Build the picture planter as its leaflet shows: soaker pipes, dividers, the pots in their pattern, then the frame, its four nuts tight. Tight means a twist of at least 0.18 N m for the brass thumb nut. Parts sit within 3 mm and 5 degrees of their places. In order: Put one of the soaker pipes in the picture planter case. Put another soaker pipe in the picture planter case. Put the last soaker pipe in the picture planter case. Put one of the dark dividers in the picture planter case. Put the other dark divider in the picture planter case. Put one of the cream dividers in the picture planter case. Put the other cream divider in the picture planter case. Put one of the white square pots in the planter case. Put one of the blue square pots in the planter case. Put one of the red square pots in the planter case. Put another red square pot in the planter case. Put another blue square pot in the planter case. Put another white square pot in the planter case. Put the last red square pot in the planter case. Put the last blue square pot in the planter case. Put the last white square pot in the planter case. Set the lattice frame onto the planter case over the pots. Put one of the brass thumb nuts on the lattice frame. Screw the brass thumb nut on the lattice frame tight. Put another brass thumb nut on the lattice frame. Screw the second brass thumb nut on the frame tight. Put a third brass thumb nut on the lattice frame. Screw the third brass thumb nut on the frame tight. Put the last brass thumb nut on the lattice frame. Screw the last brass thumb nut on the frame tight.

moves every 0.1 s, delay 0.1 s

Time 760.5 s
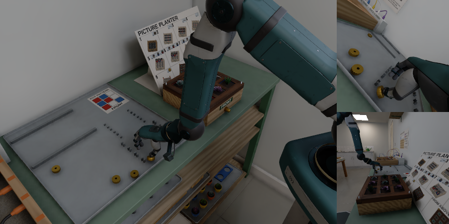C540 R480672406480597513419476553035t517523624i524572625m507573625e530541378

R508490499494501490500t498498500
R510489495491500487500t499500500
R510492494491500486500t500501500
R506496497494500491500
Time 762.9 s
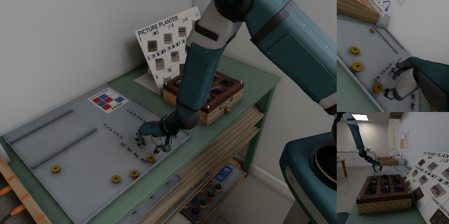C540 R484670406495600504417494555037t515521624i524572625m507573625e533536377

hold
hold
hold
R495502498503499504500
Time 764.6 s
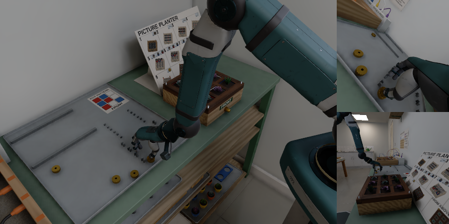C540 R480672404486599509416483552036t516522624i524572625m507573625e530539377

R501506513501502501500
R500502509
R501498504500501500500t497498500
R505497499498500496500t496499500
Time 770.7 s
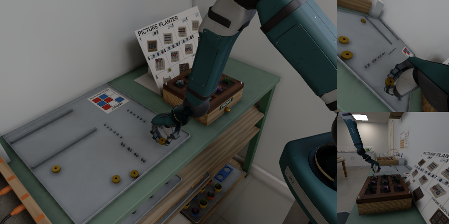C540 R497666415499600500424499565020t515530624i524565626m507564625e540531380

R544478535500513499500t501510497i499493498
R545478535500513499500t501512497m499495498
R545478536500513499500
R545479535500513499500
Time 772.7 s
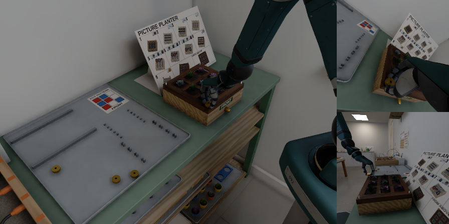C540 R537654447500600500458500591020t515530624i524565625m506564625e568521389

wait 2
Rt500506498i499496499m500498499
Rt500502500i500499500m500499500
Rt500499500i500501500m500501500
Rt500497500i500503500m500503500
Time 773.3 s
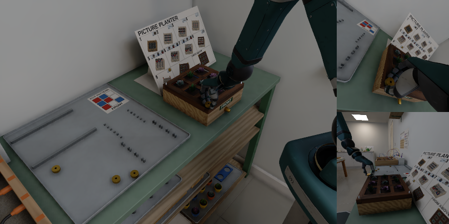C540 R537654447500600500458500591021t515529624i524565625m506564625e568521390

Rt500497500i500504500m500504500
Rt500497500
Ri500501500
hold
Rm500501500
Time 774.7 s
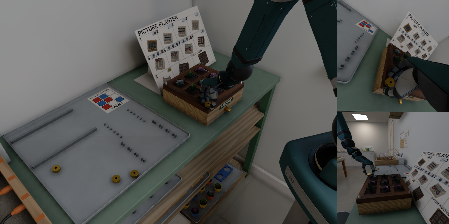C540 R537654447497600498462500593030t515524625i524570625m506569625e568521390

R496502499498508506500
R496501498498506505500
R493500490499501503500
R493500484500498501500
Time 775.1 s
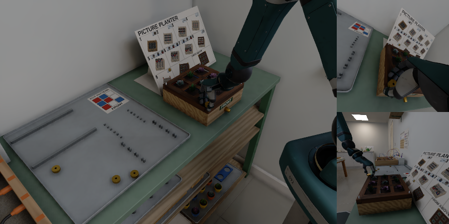C540 R534655446489599496472500596030t515524625i524570625m506569625e566522390

R505500493500501500500
R520501504499505500500
R532501505499507500500m500495499
R534500502500507500500m500492498
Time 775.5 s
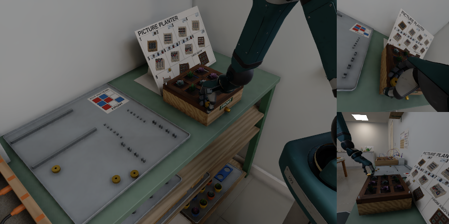C540 R537655445488599497474500597034t515524625i524571626m507575626e569521390

R514500510i498494499
R491500521500500500500i498491499m500499500
R481501517500497499500i499495499m500501500
R483501503500496499500i500499500
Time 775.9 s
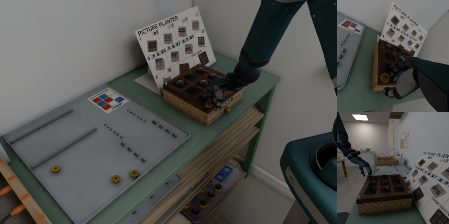C540 R541655449488599497478500598029t515524624i524569625m507568625e570522391

R481499499500496500500i500501500
R478500500500496500500t504504500
R484500488500496500500t505507499
R496500474500497500500t504509499
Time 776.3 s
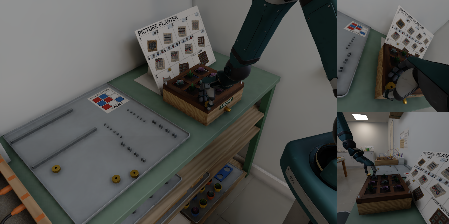C540 R532655449489599496472501596034t514520625i523569625m507569625e566523391

R512499481501501500500t501503499
R523499499501505500500t499500500
R532501505500508500500t499499500
R534501502499508500500
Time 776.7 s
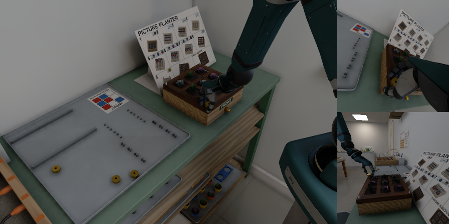C540 R536655444488599497472500596032t516526624i523569625m508575626e567521389

R515500510m499495499
R491500521500500499500i499491499m500499500
R481501517500497499500
R482501503500496500500i500499500
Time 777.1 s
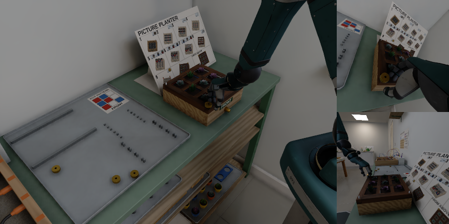C540 R540655450488599497477500597029t515525624i524569625m506568625e569522392

R481499499500496500500
R477500500500496500500
R484500488501496500500t505506500i500501500
R497500474501497500500t504508499
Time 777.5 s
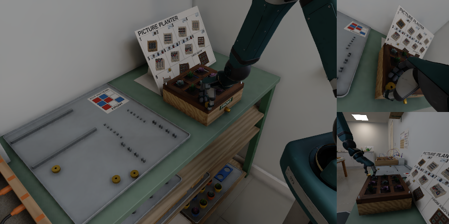C540 R533655449489599496472501596035t513518625i524568625m507569625e566523391

R513499481500501500500t501503500
R523499499500505500500t499500500
R531501505499508500500
R533501502499508500500m498493498
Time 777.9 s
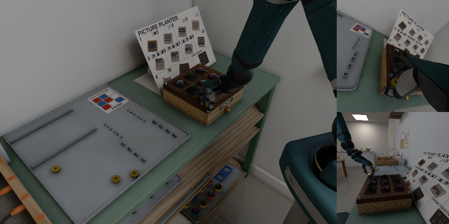C540 R536655444488599497473500596032t516525624i524569625m508576627e568521389

R515501510500504500500m499494499
R492500521500499500500i499491499m500499500
R481500517500497499500
R482500503500496500500i500499500
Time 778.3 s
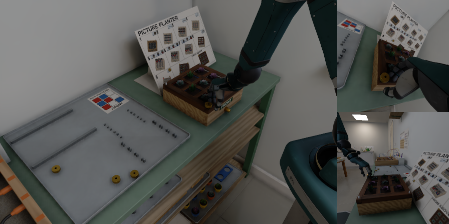C540 R541655449488599497478500598029t515525624i524570625m506568625e570522392

R481499499500496500500m500501500
R477500500500496500500t505503500i500501500
R484500488501496500500t506506500
R496500474501497500500t505509499
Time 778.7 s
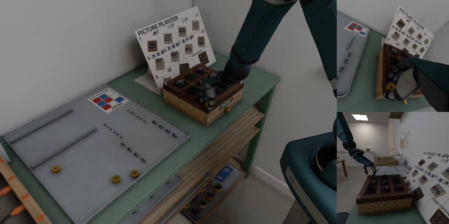C540 R533655449489599496472501596036t513518625i524569625m507569625e566523391

R512500481500501500500t501503499
R523500499500505500500t499500500
R532501505499508500500
R534501503499508500500m499493498
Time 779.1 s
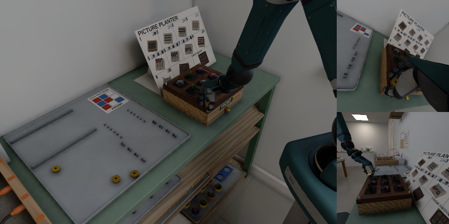C540 R536655444488599497472500596032t516526624i524569625m508575626e567521389

R515500510500504500500m499494499
R491500521500500500500i499491499m500499500
R481501516500497499500
R482501503500496500500i500499500
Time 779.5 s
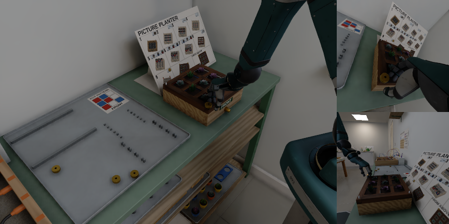C540 R541655449488599497478500598029t515525624i524570625m506568625e570522391

R481499499500496500500i500501500
R477500500500496500500t505503500
R484500488501496500500t506506499
R497500474501497500500t504509499
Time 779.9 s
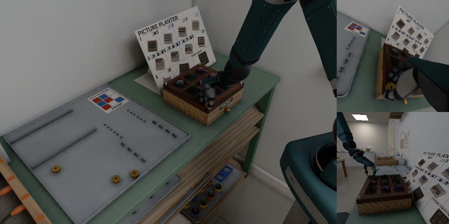C540 R533655449489599496472501596036t513518625i524569625m507569625e566523391

R513499481500501500500t501503499
R523499499500505500500t499500500
R531501505499508500500
R533501502499508500500m498492498
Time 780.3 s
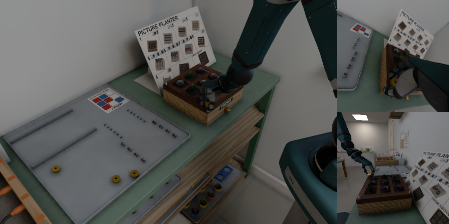C540 R536655444488599497473500596032t516526624i524569625m508576627e568521389

R515501510500504500500
R492500521500499499500i498491499m500499500
R481500517500497499500i499494499
R482500503500496500500i500499500
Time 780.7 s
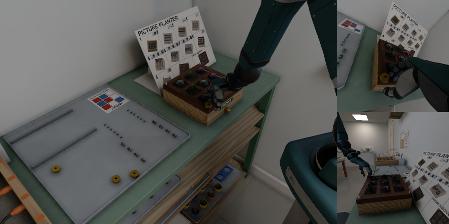C540 R541655449488599497478500598029t515525624i524570625m506568625e570522391

R480499499501496501500m500501500
R478500502500496500500t505503500
R489501498500498500500t506506500i500501500
R505500490t504509499
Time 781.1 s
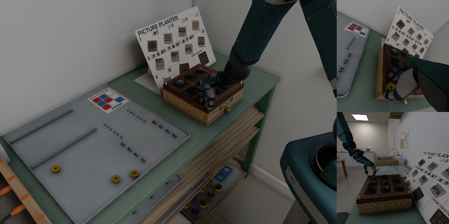C540 R532655450489599496472501596035t515519625i524569625m506569625e566523391

R514499490500502501500t502507499
R513499497500503500500t500502500
R507501501500502500500t498499500
R503501501t498498500
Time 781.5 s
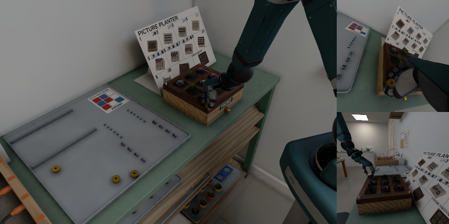C540 R537655447488599496474500597027t517527624i524569625m506569625e568522391

hold
Rt499499500
R499500500
R495499499500499500500
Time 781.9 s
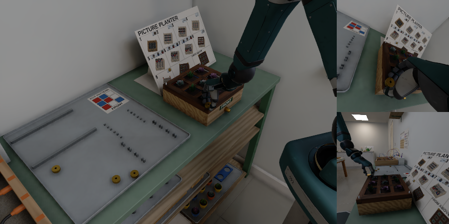C540 R537655447488599497475500597029t515525624i524569625m506569625e568522391

R490499496500498500500
R488499488500496500500
R490500484500496500500
R504500492500500500500
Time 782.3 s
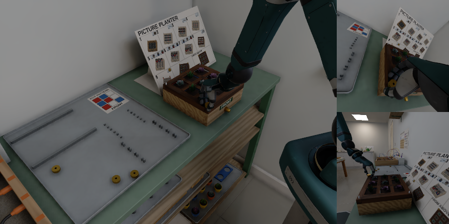C540 R534655445488599496472500596030t515525624i524569625m506570625e567521390

R520500504500505500500
R532501505500508500500m499494499
R533501502500508500500m499491498
R514501510500504500500
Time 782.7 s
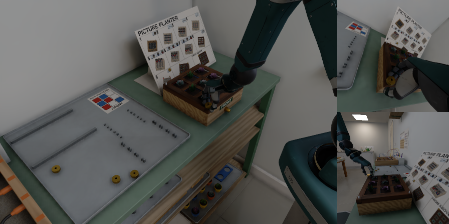C540 R541655445488599498477500597034t515525624i525577626m506570626e570520390

R491500521500500500500i498491499m500499500
R481500516500497499500m500502500
R482500503500496499500i500499500
R481499499500496500500t502501500
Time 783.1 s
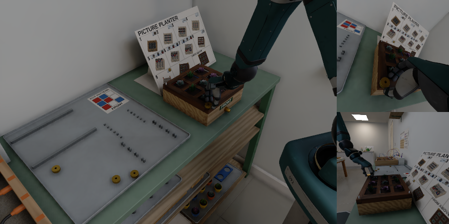C540 R538655450488599497476500597031t512522624i523568625m506568625e569522392

R478500500500496500500t505503500i501501500
R484500488500496500500t506506500
R496500474500497500500t505508499
R513499481501501500500t501503499
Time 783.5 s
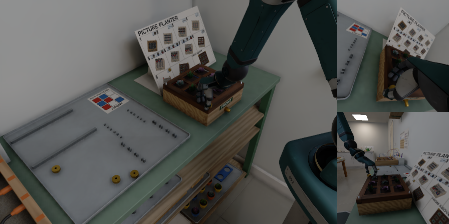C540 R532655448489599496471501596032t515522625i524569625m506569625e566523391

R524499499501505500500t499500500
R532501505499508500500
R533501503499508500500m499492498
R515501510i498494499m500495499
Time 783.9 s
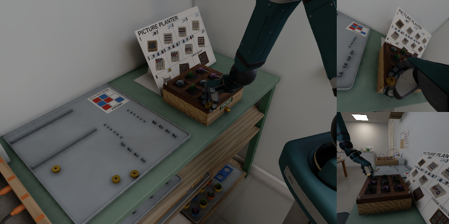C540 R539655445488599497475500597034t516525624i526575626m507573626e569521390

R492501521500500500500i498491499m500499500
R481500517500497499500
R482500503500496499500i500499500
R481499498500496500500i500501500
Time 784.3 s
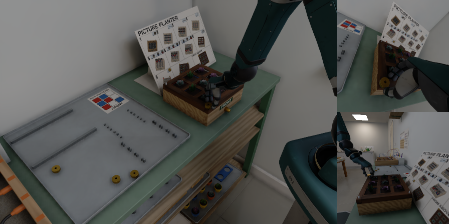C540 R539655450488599497476501597031t512522624i524568625m506569625e569522392

R477500500501496500500
R484500488501496500500t505505499
R496500474500497500500t504508499
R512499481500501500500t502504499
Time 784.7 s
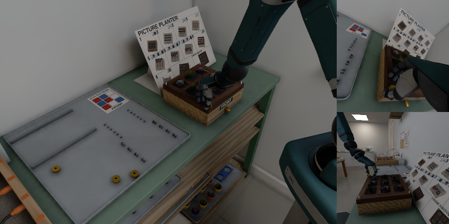C540 R532655448488599496471500596032t515522625i524569625m506569625e566523391

R523499499500505500500t500501500
R532501505500508500500t499499500
R534501503500508500500m499492498
R515500510499504500500m499495499
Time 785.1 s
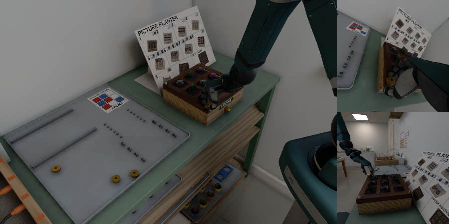C540 R539655445488599497475499597033t516526624i525575626m507573626e569521390

R492501520499500499500i498491499m500499500
R481501517500497499500
R482500504500496500500i500499500
R481498499501496500500m500501500
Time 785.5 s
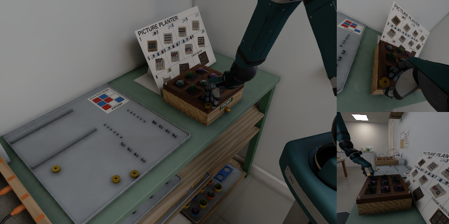C540 R539655450488599497477501597030t514523624i523568625m506568625e569522392

R477500500501496500500i501501500
R483500488500496500500t505506500
R496500474500497500500t505509500i500501500
R513499481500501500500t502504500
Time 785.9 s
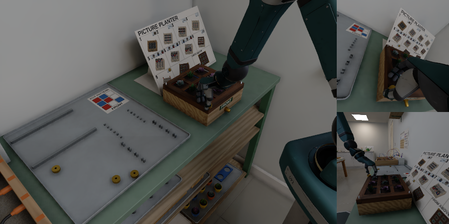C540 R532655448489599496471500596032t515522624i524569625m506569625e566523391

R524499499500505500500t499500500
R532501505500508500500
R534501503500508500500m498491498
R515500510i498494499m499494499
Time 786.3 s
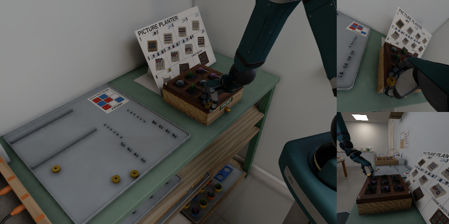C540 R541655445488599498477500597034t515525624i526577626m507571625e570520390

R492500521499500500500i498490499m500499500
R481501517500497499500
R482501504500496500500i500499500
R481499499501496500500t502501500i500501500
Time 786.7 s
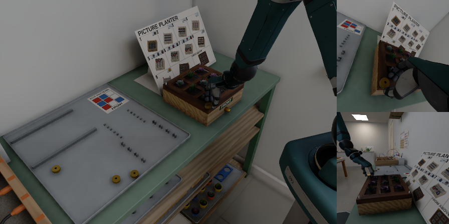C540 R538655450488599497476500597031t512522624i523568625m506569625e568522392

R478499500500496500500t505503500
R484500488500496500500t507506500
R496500474500497500500t505509499
R513499481501501501500t501504499
